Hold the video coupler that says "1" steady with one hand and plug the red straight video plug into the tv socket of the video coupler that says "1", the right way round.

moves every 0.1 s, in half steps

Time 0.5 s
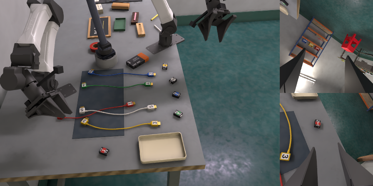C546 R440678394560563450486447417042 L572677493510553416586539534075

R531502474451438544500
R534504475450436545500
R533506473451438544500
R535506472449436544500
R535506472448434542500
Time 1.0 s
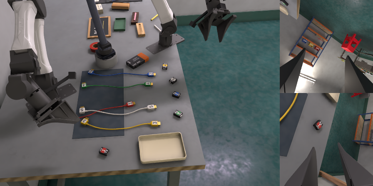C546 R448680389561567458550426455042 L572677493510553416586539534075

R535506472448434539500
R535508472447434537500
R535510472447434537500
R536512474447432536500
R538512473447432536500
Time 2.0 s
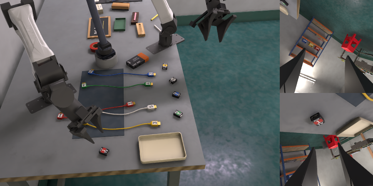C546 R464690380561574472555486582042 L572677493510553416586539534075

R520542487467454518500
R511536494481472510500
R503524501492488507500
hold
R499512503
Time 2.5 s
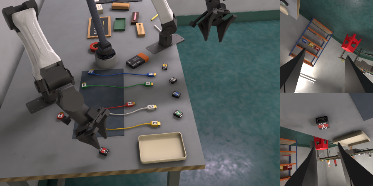C546 R466694378561575473541500591042 L572677493510553416586539534075

hold
R499516503
R502522504503500501500
R502530504504500503500
R502536504504500503500
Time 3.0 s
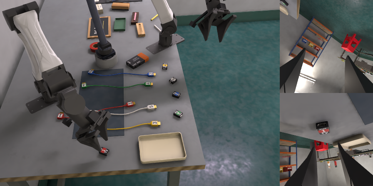C546 R466698379560575474541499591042 L572677493510553416586539534075

R501542502
R499544503503502501500
R500540504
R500532504503500501500
R501524502
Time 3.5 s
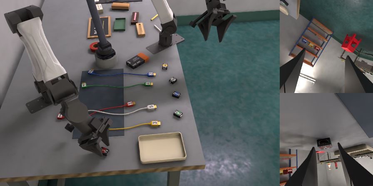C546 R466705378560576474541498591042 L572677493510553416586539534075

R502518504
R500514504
R498512505
hold
R500508504501500502460
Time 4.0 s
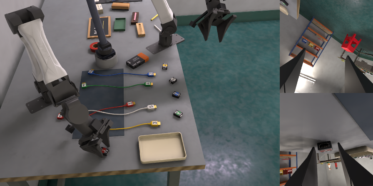C546 R467706378560576474541498591042 L572677493510553416586539534075

R500508504501500502460
R497508504503500501460
R497508504
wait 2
R507476505500502500500
R517444511497506499500
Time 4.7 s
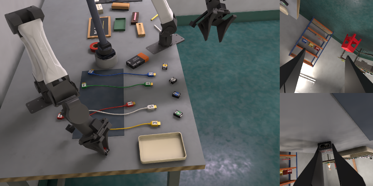C546 R467706379560576475541498591021 L572677493510553416586539534075

R530424527496514497500
R542424543494520497500
R550436559494524497500
R553450569496526497500
R555468573497528499500
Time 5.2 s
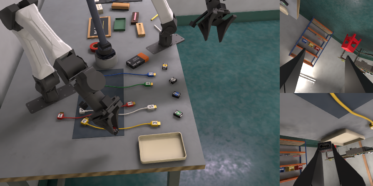C546 R476692391555575464555500583021 L572677493510553416586539534075

R553480573498530501500
R556484574498530501500
R558488573496530502500
R557492576496530502500
R555498577496530500500
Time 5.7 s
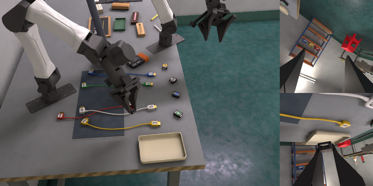C546 R490689409544574450574502567021 L572677493510553416586539534075

R554500580497530499500
R554504580497530499500
R557508581496530500500
R555516577496528500500
R551522577497528499500
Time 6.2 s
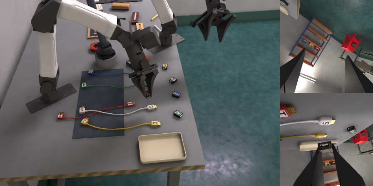C546 R503690429531573438589502546021 L572677493510553416586539534075

R548528576497528499500
R547540575496526502500
R544550569496524502500
R534554550497518499500
R521550527
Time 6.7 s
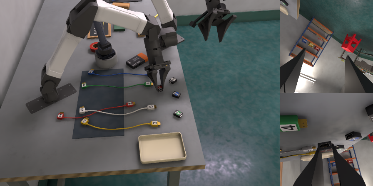C546 R514699445518572432596502527021 L572677493510553416586539534075

R505542513498502501500
R499532503499502503500
R496526500
R494530501
R493534499
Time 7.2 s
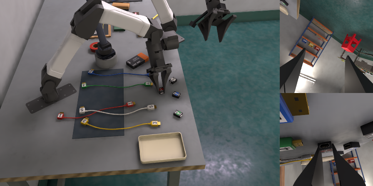C546 R516703446518571431597501525021 L572677493510553416586539534075

R488536504
hold
hold
hold
R492518502502500504521 L500500500500500500467
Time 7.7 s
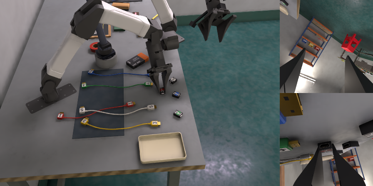C546 R516703446519570431597500526021 L572677493510553416586539534073

R497502499500500500500
R497500499
R489496497 L496500497503502501500
R492470498501496502500 L476500481513506502500
R492438493503490501500 L454500461524512503500
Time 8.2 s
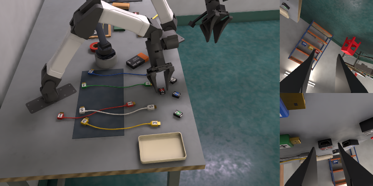C546 R516701445520570431596500527042 L568678491506558419586539534042

R478424485503466501500 L433502439531518499500
R454434475504442503500 L422506426536516494500
R438460470503426505500 L413512422535514490500
R440478469503420505500 L407520421533512485500
R440492469501418506500 L409518420524508480500
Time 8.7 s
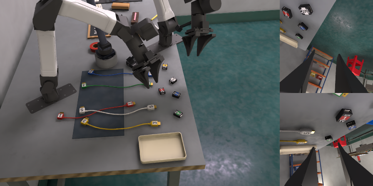C546 R505690439549573452569501573042 L546683474499579439593524530042

R436496471501416506500 L409516420515506478500
R436500471502416504500 L409514415507504476500
R436504471502416504500 L408518413499504473500
R434510474502416504500 L411528419491504475500
R434518479503418505500 L416540429489504479500
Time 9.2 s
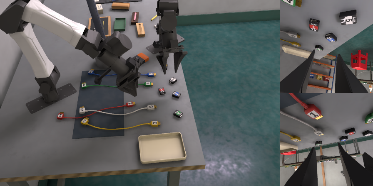C546 R490691432565576497504501600042 L524689455513579441597503526042

R446530484505434504500 L434544445488502486500
R460538490505454504500 L456546465491500491500
R476530497504476503500 L478536485495500496500
R488518499
hold
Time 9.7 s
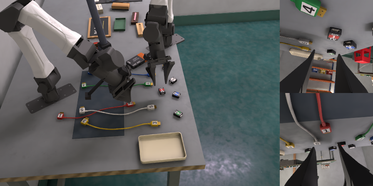C546 R484696430562577516476500597042 L516695448516575436597500525042

hold
R497516504504498498500 L502508504496498497500
R500522504505496493500 L506510506491496496500
R501530506507494492500 L507518510488496495500
R501532506507494492500 L507522508488496495500
R500534504505494493500 L506528506491498496500
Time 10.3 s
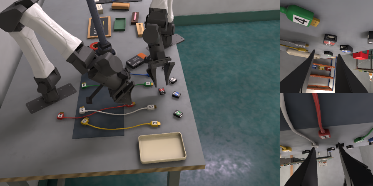C546 R484700431565573520473497596042 L517699449520571432596499527042

R497532504504496495500 L505534504495498496500
R497528504 L503532505
R498522501502498499500 L503528505
R498518501 L503520505
R496514502 L500516504
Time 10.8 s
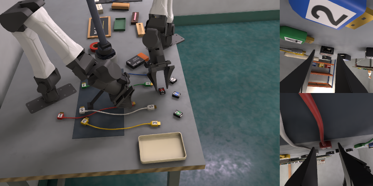C546 R485705431567571522472497596042 L518704450521569431596498528042

R496510502 L500512504
L502508504
hold
R498506501500500500460 L501506502500500500460
R498506501500500500460 L501506502500500500460
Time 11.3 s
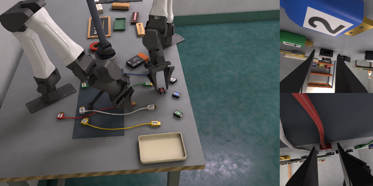C546 R485706431567571522472497596029 L518705450522569431596498528033

R496506502501500502471 L500506504500500500467
L500506504502500499500
R496506500
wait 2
R502492499499500498500 L500474496499510498500
R505478497498500496500 L497444486497522499500
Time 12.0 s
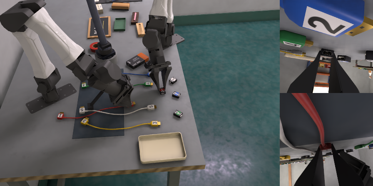C546 R485706431567571522472497596019 L518704450520569430597498526021

R505468497 L489434476494540501500
R504464495 L485444472492550502500
R503462494 L483466477495558503500
R503464496 L483480477497560504500
R498466496 L484484479497558504500
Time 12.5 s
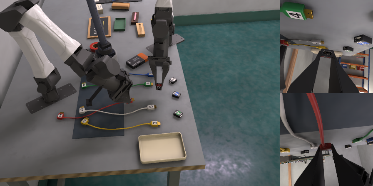C546 R484700431567571522472497596019 L514695446488567427599500483021

R494470497 L481486478495558503500
R486480499497500499500 L480492479495560503500
R478490501498498501500 L480496479496558505500
R478498501 L480496479497558506500
R479504500 L478494480495558507500
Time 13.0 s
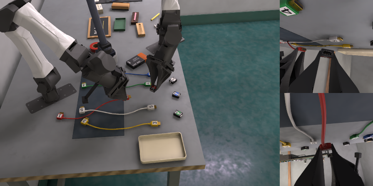C546 R481696431567571521471498596019 L509694441451564441578502438021

R483508502 L478496480495558507500
L478498480495560507500
L475500479496558509500
L472502481495556512500
L467502486496548514500
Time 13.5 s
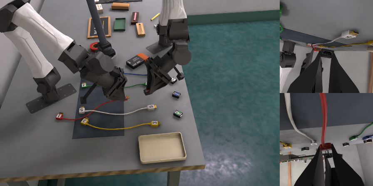C546 R479697431567571521471498596019 L503694437425559470538502408021

L468502488497536511500
L479500491498520508500
hold
L492500498
hold
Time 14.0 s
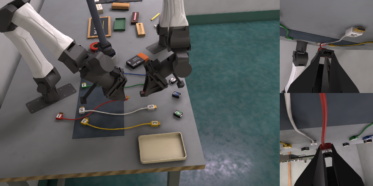C546 R479697431567571521471498596019 L499694436418554482523502403021

R496502502
R509500504500498500500
R523498508500496500500
R535496506499496498500
R541492505498496496500
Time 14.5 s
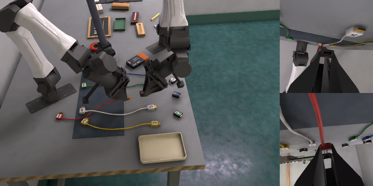C546 R482698433566571523469498595019 L499694436418554482523502403021

R539490504497496495500
R531490503
R522490499
R515492499
hold
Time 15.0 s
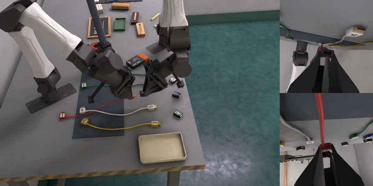C546 R486697434566571524468499595019 L499694436418554482523502403021

hold
hold
R512490501501500497500
R514488501501498497500
R517482502
R517482502501498497500
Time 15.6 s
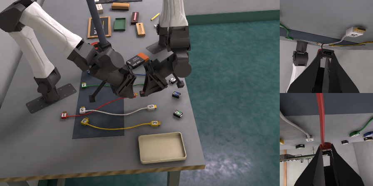C546 R488695434567570524467499594019 L499694436418554482523502403021

R517484502
R516488500
R516490500501500497500
R515490499500500496500
R517488502501498493500 L491496496499502503500
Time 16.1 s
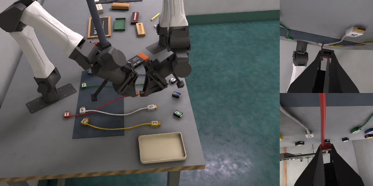C546 R490694433567570524467499594019 L499694436418554482523502403021

R519486506 L486490499498504505500
R522484506500496491500 L483488498497504506500
R523484506 L481486494496506509500
L480484493
R524482503501496488500 L480484493
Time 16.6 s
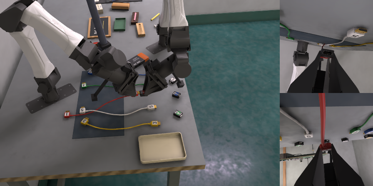C546 R490694434567570525467499594019 L499694437418554483522503402021

hold
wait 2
R527480504 L469472489490508515500
R528480505500494487500 L461462487487510518500
R526484506501494488500 L458458486486510521500
R523488506 L458456486
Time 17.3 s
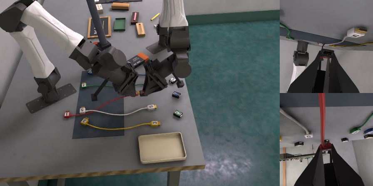C546 R490694434567570525467498594019 L498693437417554484522503402021

R522490504500496491500 L457454484485510522500
R522492502 L456452485
R524490498497498490500 L456454490486510521500
R529486491495500487500 L452456496489510522500
R534480484491500484500 L449460502493512524500
R541474475490502481500 L447462508496512522500
R546470471489502479500 L446466513499512523500
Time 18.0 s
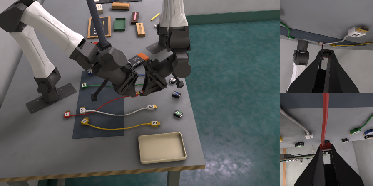C546 R490694433567570524468499595019 L498693437417553484521504402021

R549464469486504478500 L446468518503510523500
R552460474 L448470517502508520500
R552456483488504482500 L448470512501508515500
R555454497492502481500 L450470509500506509500
R559452509495498482500 L457470500496504505500
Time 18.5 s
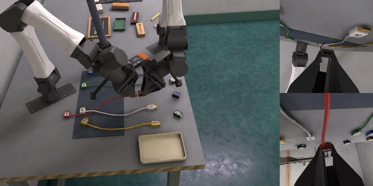C546 R489694434564574522470498595019 L497694437419557483524505403021

R561450508 L460468497495504507500
R562450505
hold
hold
R577438513499490464500 L446458493486512521500
R593426520501486456500 L432446491482516526500
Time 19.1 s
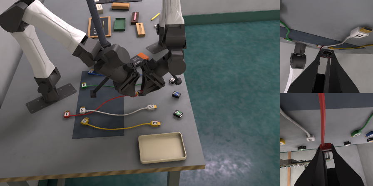C546 R489694434562575521471498596019 L497693438421558482526506403021

R610410527501482447500 L417434493480522534500
R625394533501478438500 L399420493476528540500
R640376540500474429500 L384406495472534549500
R652360545500470420500 L369396493469538556500
R655356543499470419500 L366392493
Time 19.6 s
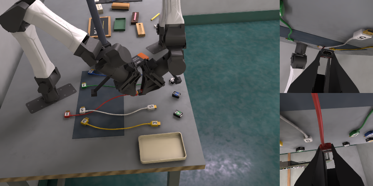C546 R490694436562575522471495596019 L496693439420558484524508403021

R656354541
L368392487
R659354537 L369390484
R661354538497470415500
L371390483465536553500
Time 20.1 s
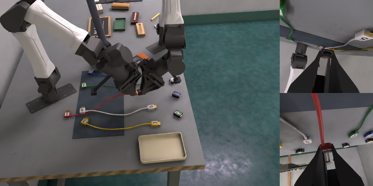C546 R489694436559577523472494596019 L495694440420558485524509403021

R663354537496470413500
R664352534 L371388481
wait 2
R666350533495470407500 L373386480462536557500
L372386483462536559500
R664348534496468404500
L375386483463536561500
R663350532
L377388482
R660350532497470402500 L377388482462534564500
hold
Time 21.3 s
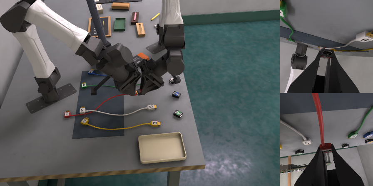C546 R489694437560577523472493596019 L495694440420558485524509403021

hold
hold
R664338534497466402500 L373378487461538567500
R669330539497464397500 L365374491460540569500
R672324541497464393500 L361370491459542572500
R675318542498464392500 L359368492458544573500
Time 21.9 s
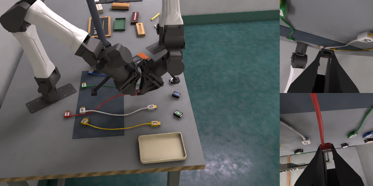C546 R489694437561576524471494595019 L495694440419557485524509403021

R676314544497462390500 L357364491458546575500
R676310544 L357362491457546576500
R676310544496462388500 L357362491
hold
hold
R653350527494468410500 L389390480461536558500
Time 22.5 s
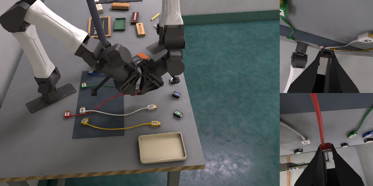C546 R489694437561575524471493595019 L494694440419557485524510403021

R627390511493476429500 L421416472466526541500
R598424500491486450500 L456442469473516521500
R563458491491496471500 L490468469482504505500
R524488480491502491500 L523492476489494492500
R491512475492506507500 L550508482497488481500
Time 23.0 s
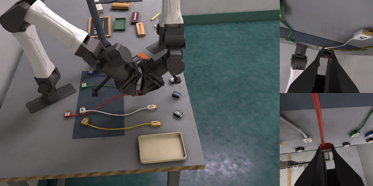C546 R490695435561576520472497596019 L497694438422560483526506404021

R482516480494506510500 L552512488501488481500
R483512489 L542510493501490486500
R495504498502502504500 L522502495500494496500
R506492503503498496500 L504496495498500501500
R509492504 L504494495496500502500
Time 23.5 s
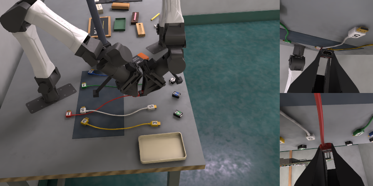C546 R491694434563576518473500596019 L499694437423561481527504404021

R508492502503498496500 L503496494
hold
hold
R504494503501498497500 L503498496499500498519
R503496501
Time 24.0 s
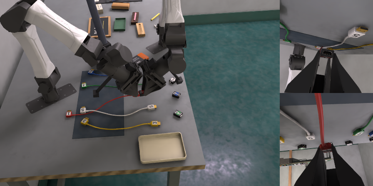C546 R491694434563576518472500596019 L499694437423561481527504404036

R502496499502500499500 L503498496
R501496502 L507496496
L527488499497498499500
L548474504
L565456510496496500500
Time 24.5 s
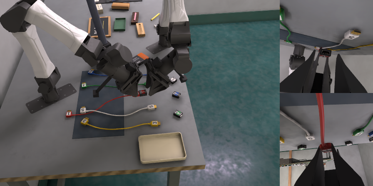C546 R491694434563576518472499596019 L505692438424562481528505404040

R503498501501500497500 L568438513494496501500
R498506501502498495500 L564422518495496503500
R493516499503498494500 L556416515495496503500
R487532500503498494500 L543426513496496502500
R486540499503498494500 L531442511496496502500
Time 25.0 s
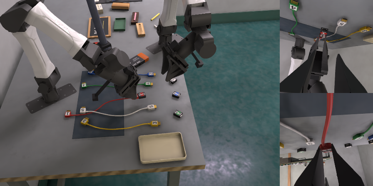C546 R489699434565574520472499596019 L519678442424561477532504405040

R488538499503498494500 L517462507
R493530499
R496524500 L501484497
R496522500
R496520500
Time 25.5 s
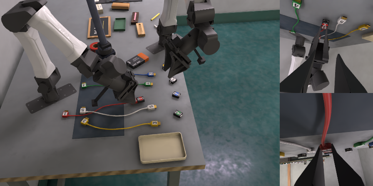C546 R488704433567572521471499596019 L520676443424561477532505405040

R496518500
hold
hold
hold
R498506501501500502517
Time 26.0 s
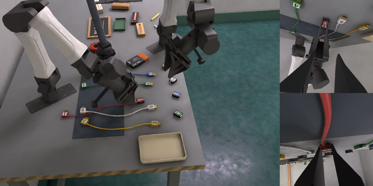C546 R488706434566572521471498596021 L520676443424561477532505405040

hold
hold
hold
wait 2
R499488498502498499500
R503460496500498496500
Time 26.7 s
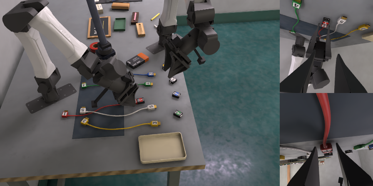C546 R488705434566572522471497596036 L520676443424561477532505405040

R500432496
R493412492
R483410489
R470418487
R466432487
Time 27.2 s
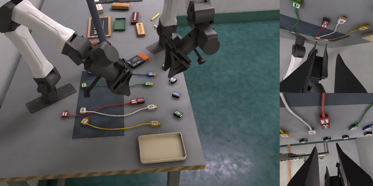C546 R483687431567571521471499596036 L520676443424561477532504405040

R469448489
R480464493
R489478497
hold
hold
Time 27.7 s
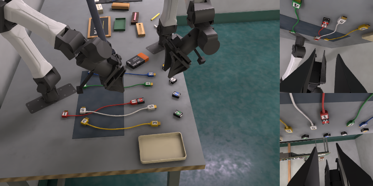C546 R479683430567571521471498596036 L520676443424561477532504405040

hold
hold
hold
hold
hold
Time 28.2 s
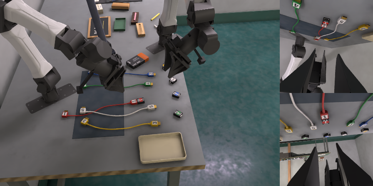C546 R479683430567571521471498596036 L520676443424561477532504405040

hold
